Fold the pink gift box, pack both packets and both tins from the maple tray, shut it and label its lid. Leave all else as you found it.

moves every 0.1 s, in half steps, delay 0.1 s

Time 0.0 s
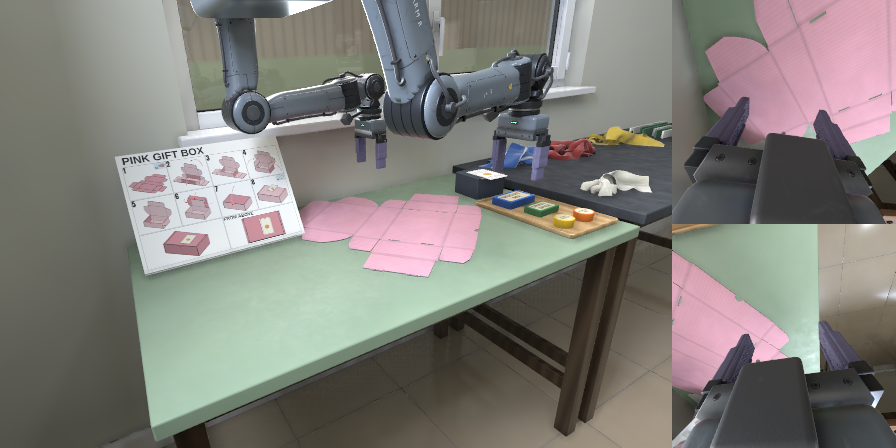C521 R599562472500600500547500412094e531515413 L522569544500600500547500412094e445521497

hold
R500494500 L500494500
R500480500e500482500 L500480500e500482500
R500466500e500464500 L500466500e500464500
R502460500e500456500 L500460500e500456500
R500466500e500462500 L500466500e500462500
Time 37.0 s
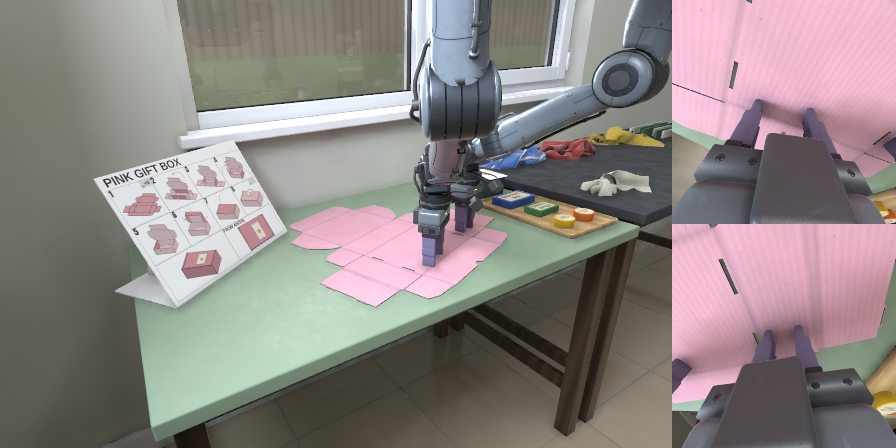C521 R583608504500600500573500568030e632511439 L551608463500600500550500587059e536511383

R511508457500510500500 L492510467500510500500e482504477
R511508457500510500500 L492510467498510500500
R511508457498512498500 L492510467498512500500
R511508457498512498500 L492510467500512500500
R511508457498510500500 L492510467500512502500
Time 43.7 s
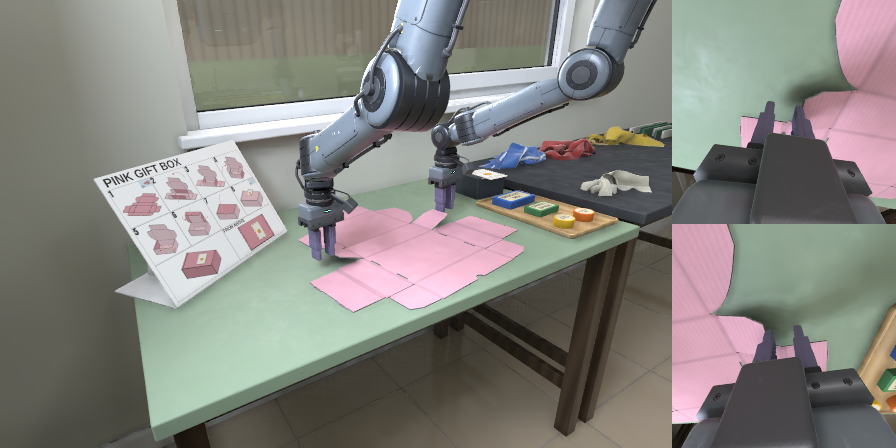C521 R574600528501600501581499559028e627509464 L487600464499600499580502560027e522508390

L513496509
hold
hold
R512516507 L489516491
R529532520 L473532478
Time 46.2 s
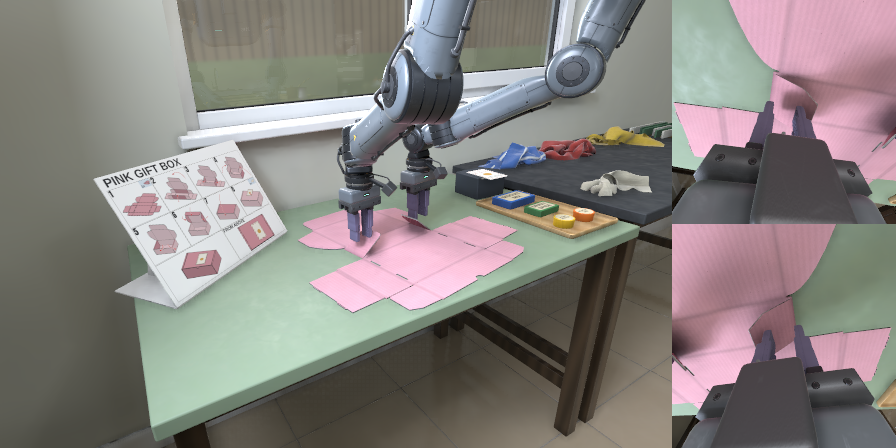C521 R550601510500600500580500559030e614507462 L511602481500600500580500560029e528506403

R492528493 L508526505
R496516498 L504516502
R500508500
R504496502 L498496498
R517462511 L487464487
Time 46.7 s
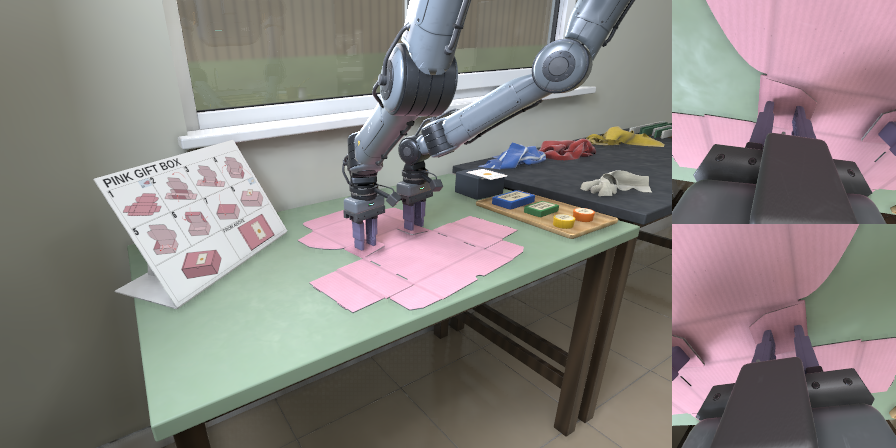C521 R548606509500600500580500559030e612506463 L512606482500600500580500560029e528505406

R535428520 L472428472
R553418522 L463418453
R567426517 L462426441
R580452497 L477452424
R586482476 L498480410
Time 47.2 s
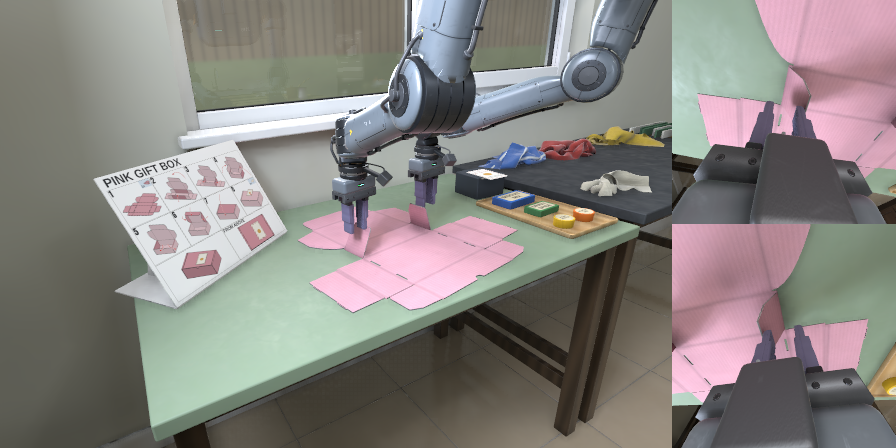C521 R561588514499600501581500559030e630511455 L504589472500600501580500560029e532511387

R591504456 L515504399
R592512448 L521514395
R592516446 L523516397
R592516446 L525514397e522490409
R590516448 L525514397
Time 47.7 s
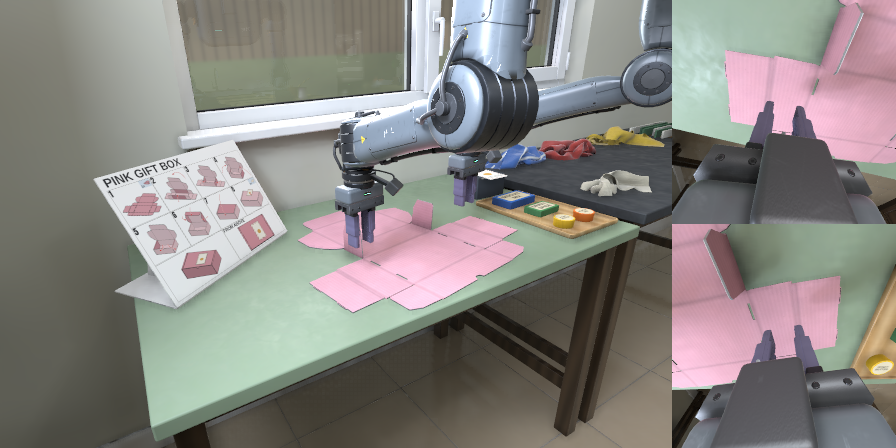C521 R586590501500600500580500559030e649511438 L509590444500600500580500560029e540510361

R590516448 L523516397
R590516446 L525516397
R584514449 L524514405
R552508469 L514510443
L503504482
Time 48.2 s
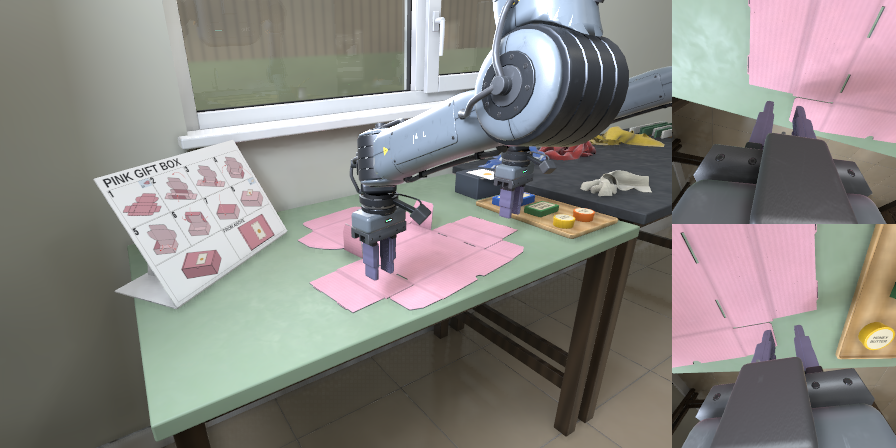C521 R610594487500600500580500559030e661504421 L516594417500600500580500560029e544504340

hold
R498500502
hold
L500500500
hold
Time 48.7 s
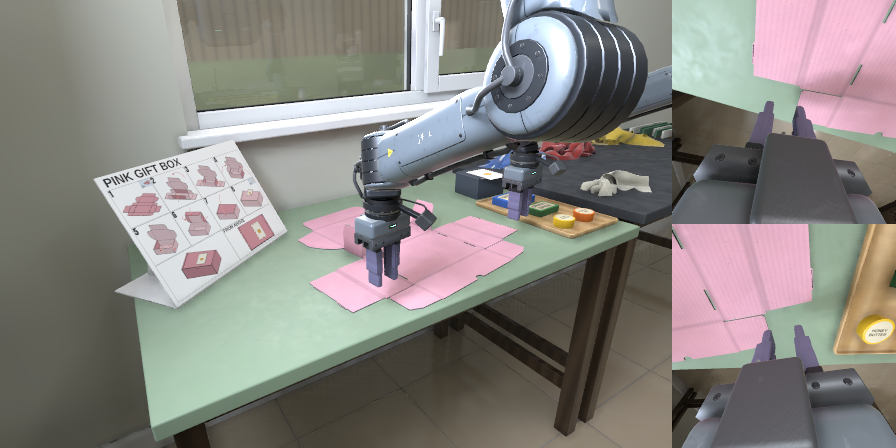C521 R610594487500600500580500559030e661504421 L516594417500600500580500560029e544504340

R500502500
hold
hold
hold
R507528490 L507530492
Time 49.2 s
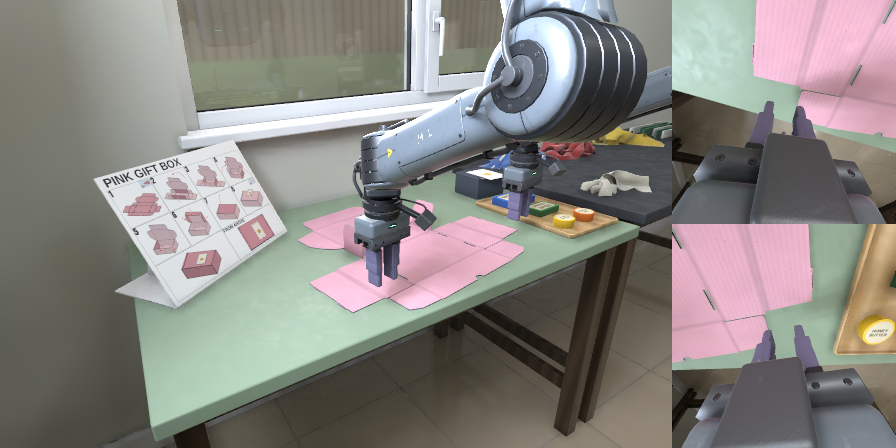C521 R610594487500600500580500559030e661504421 L516594417500600500580500560029e544504340

R513558481 L513558483
R511564481 L513564481
R505552490 L509554491
R500536496 L506538502
R496524496 L508522505
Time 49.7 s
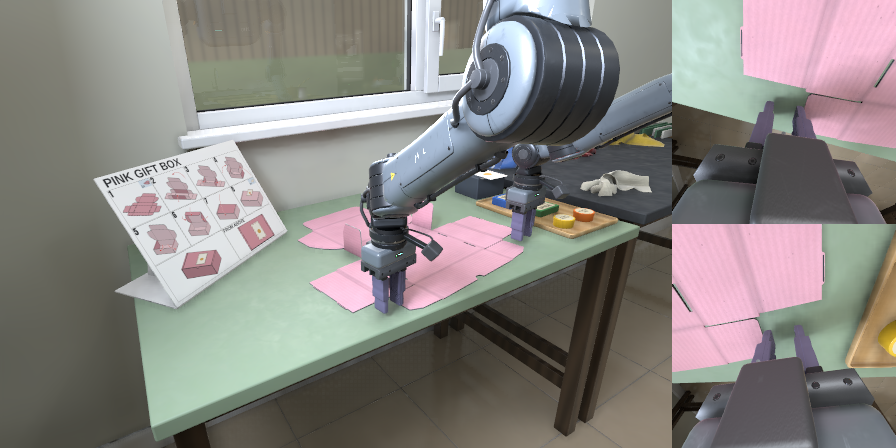C521 R612608483500600500580500559030e659505422 L518608415500600500580500560029e539504342

R489512489 L513510509
R481502487 L517502511
L517500511
R488498493 L512498507
R488490493 L512490507
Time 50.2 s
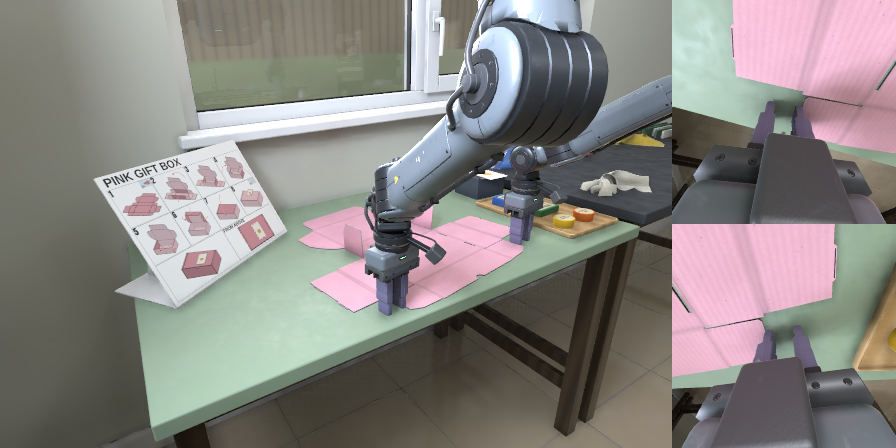C521 R611609482501600501581499559028e659506423 L520609415499600499580502560027e538505343

R489480491 L512480507
R487470489 L513470509
R483464487 L517462511
R481462485 L521460515
R477466482 L525466516
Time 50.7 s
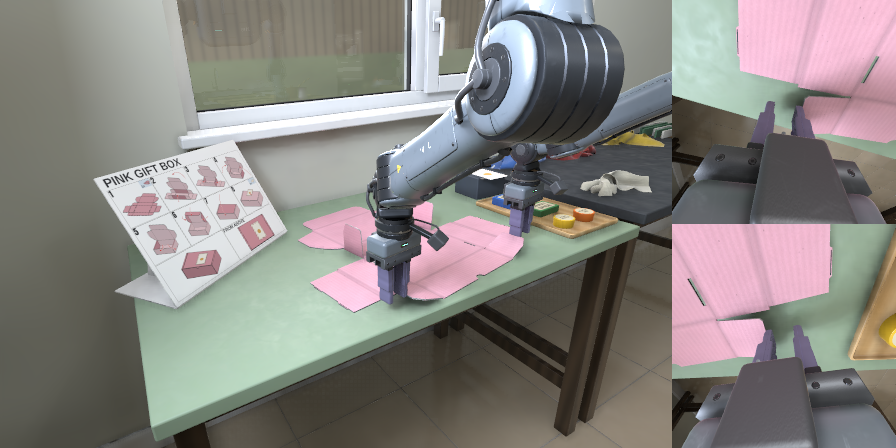C521 R609601481501600501580498559027e662504421 L521601417499600499580502560027e541504340

R481480487 L519480513
R487494489 L513494509
hold
hold
R511516509 L489516491
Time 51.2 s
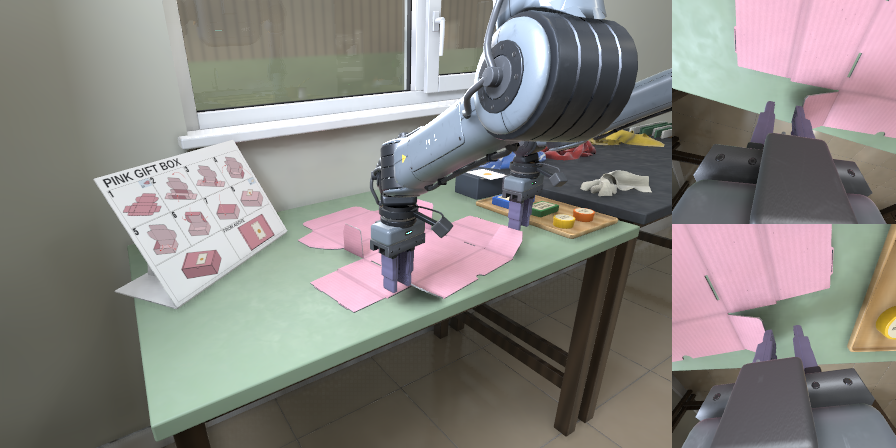C521 R608598480501600501581499559028e663504421 L523598418499600499580501560027e542503339

R527532520 L473532478
R521548515 L479548483
R504554504 L496554498
R492536495 L507536509
R487508489 L513508511
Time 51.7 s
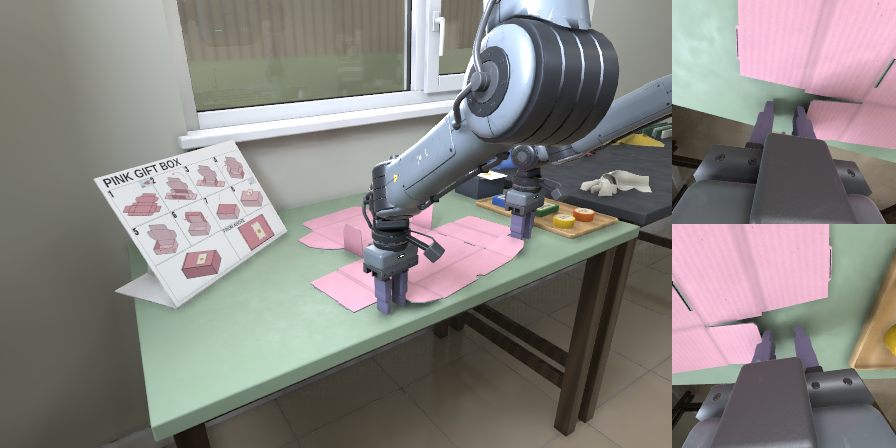C521 R611609483500600500580500559030e658506423 L520609416500600500580500560029e539505343

R487484489 L514484507
R485470487 L515470509
R481462485 L521462511
R477462480 L527460516
R470462476 L535462522
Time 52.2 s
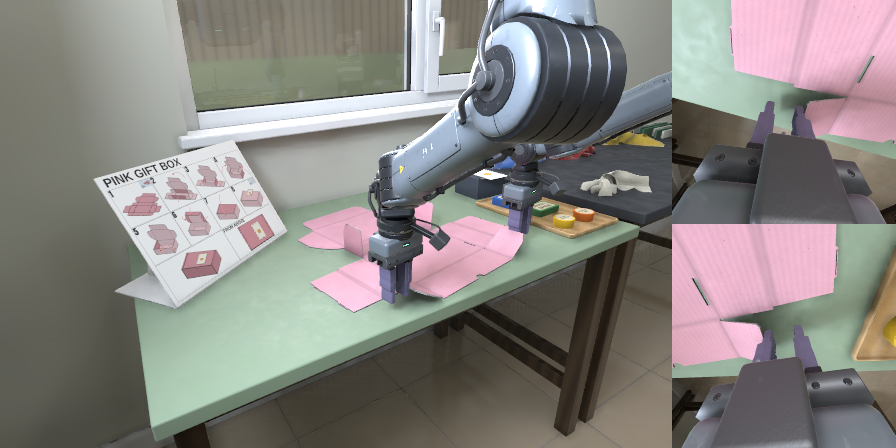C521 R608602481500600501580499560028e660505421 L522602417499600500580501560028e541504341

R462466471 L540466527
R456474467 L544474531
R456480465 L544480531
R454486465 L546486535
R452496465 L550496535
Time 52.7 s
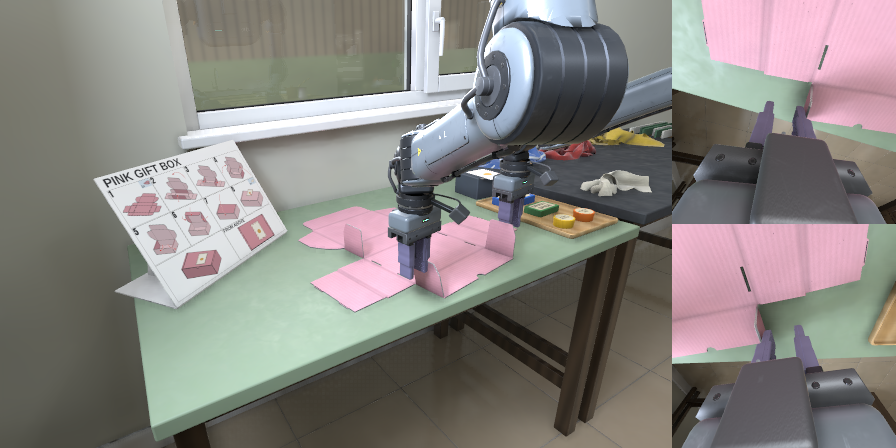C521 R596595472500600500580500559030e664505425 L534594426500600500580500560029e541505343

R454508467 L546508535
R458518469 L542520531
R462528473 L536528526
R469534478 L531534522
R477538482 L521538515
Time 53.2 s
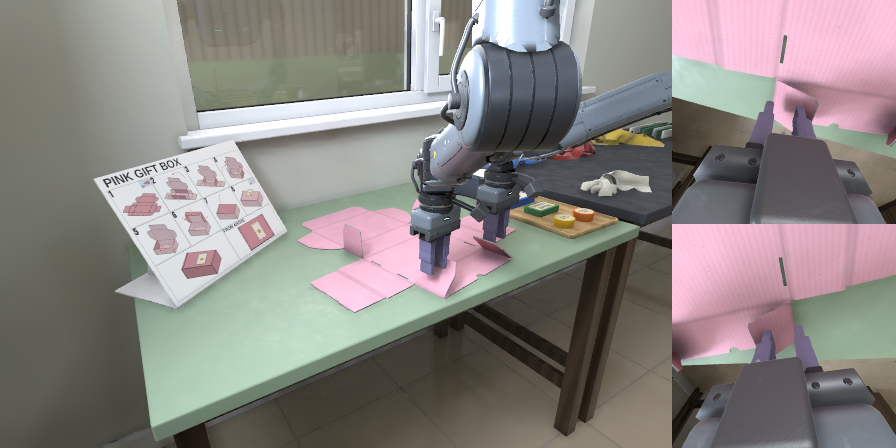C521 R586600464500600501580499559030e657507428 L545600434499600500580501560029e539508352

R485536489 L515536511
R492526493 L508526505
R498516498 L504516502e495502510
R500508500 L500508500
R504496502 L496496498
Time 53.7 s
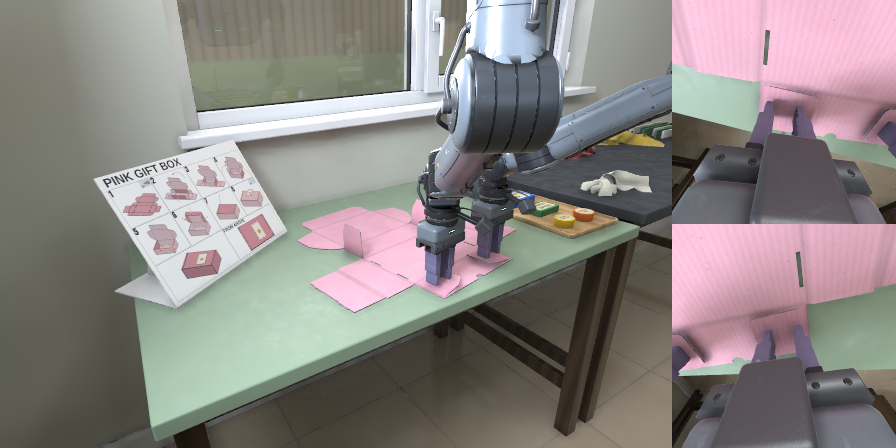C521 R583606462500600500580500559030e653508427 L547606436500600500580500560029e539509356

R515460511 L485460489
R529424518 L469420480
R529430512 L455410485
R524452502 L446424500500500500540
R520464499 L459460541
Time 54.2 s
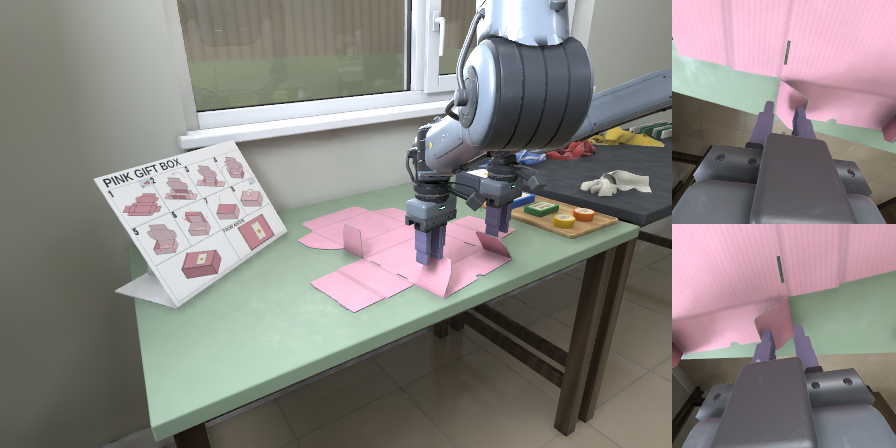C521 R589592465500600500581500559030e664506428 L538589433500600500580500560029e541507347

R522468497 L483494581
R528474500 L497510606
R528480496 L497514600
R516490495 L498510560
R506498496
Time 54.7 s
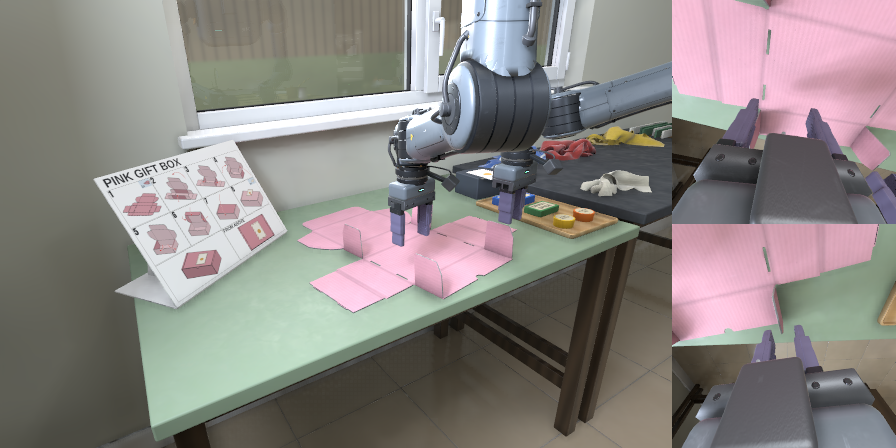C521 R595586464500600500580500559030e671503428 L536590456500600500580500560069e540511368

L500500498
hold
L500500502
hold
R500500502
hold
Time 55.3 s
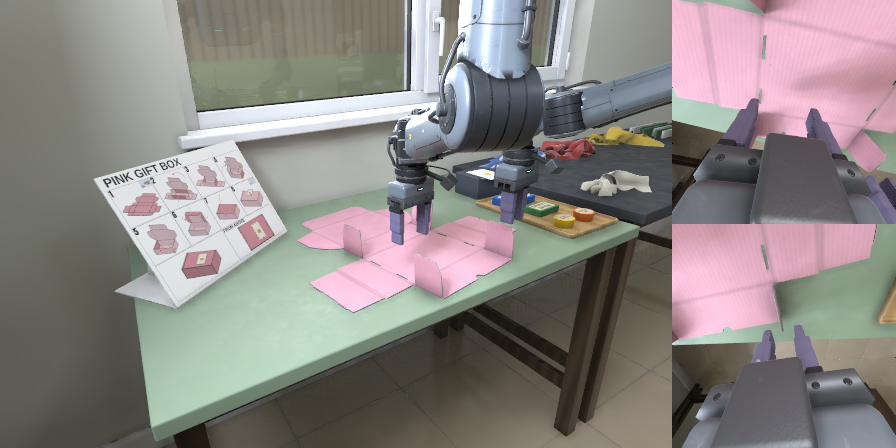C521 R595586464500600500580500559030e671503428 L536590455500600500580500560069e540511368

hold
hold
R498522500 L515524521
R496544500 L529546544
R496550500 L532552554
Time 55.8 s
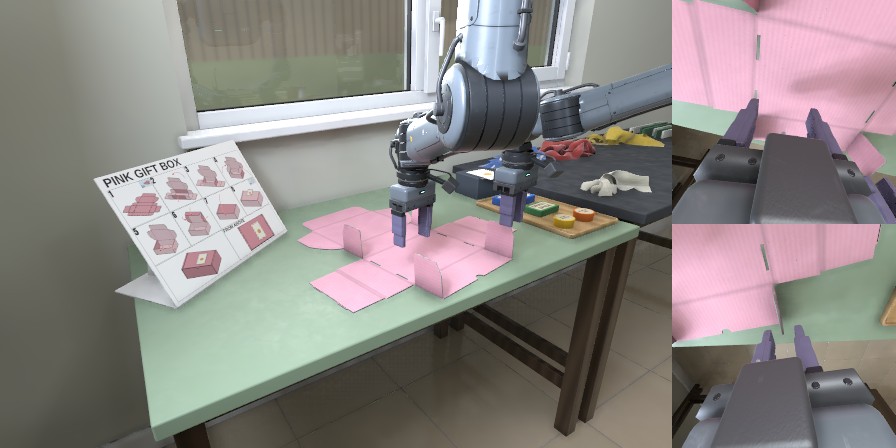C521 R595590464500600500580500559030e670503427 L538594458500600500580500560069e540512370

R496550498500498500500 L531550550
R496550496 L526548536500498500500
R496546498500500500476 L519544521
R498528498 L509530509
L504516500
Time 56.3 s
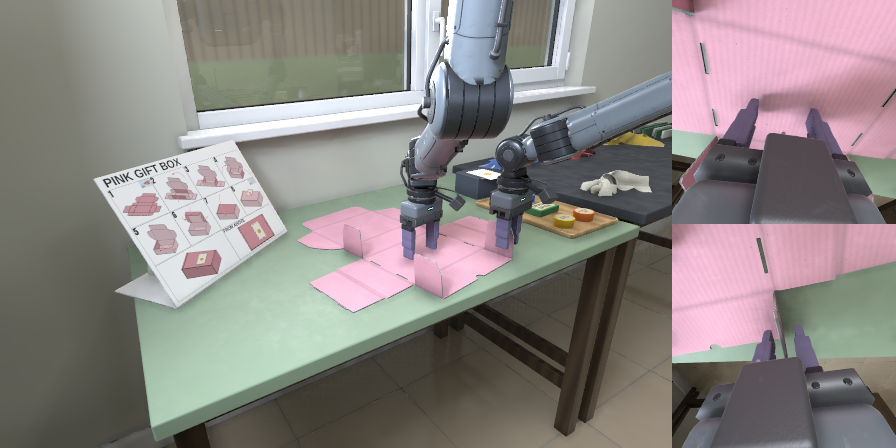C521 R594603463500600500580500560030e662505424 L545607469500600500580500560069e541511388

R500500500 L500510496
R500500500 L500508496
L500508498
R500500500 L500512496
L500516494
R498498502 L500518494
R489488513 L500520494
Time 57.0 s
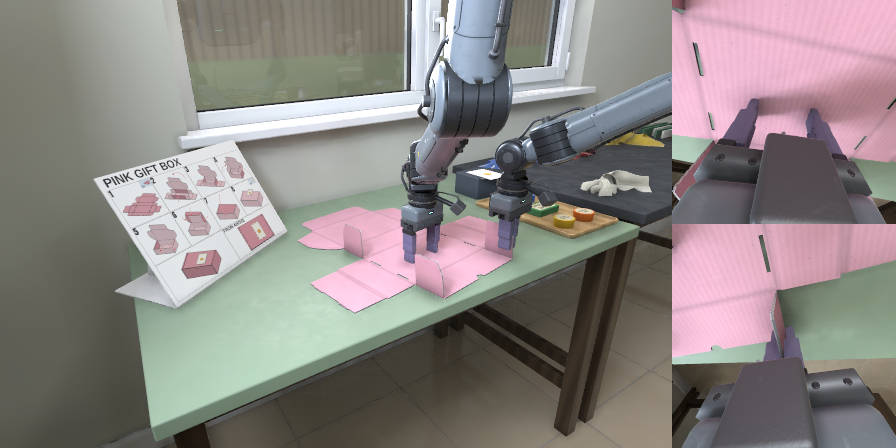C521 R594603463500600500580500560007e661505424 L545608468500600500580500560069e541511388

R478476527
R471472538
R467476542
R465482544
R463488544
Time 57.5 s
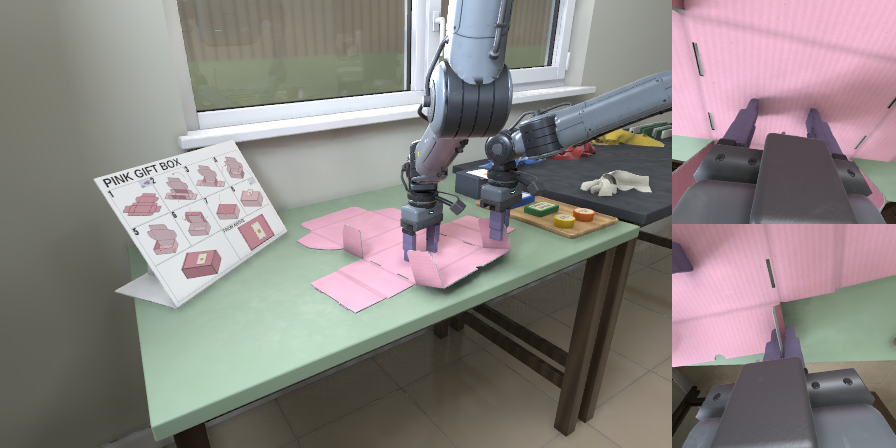C521 R589598470501600499580499561008e658508429 L545608469500600500579500561069e541511389

R511504485500500500500 L500500500500500500500
hold
R517504479
hold
L498500502
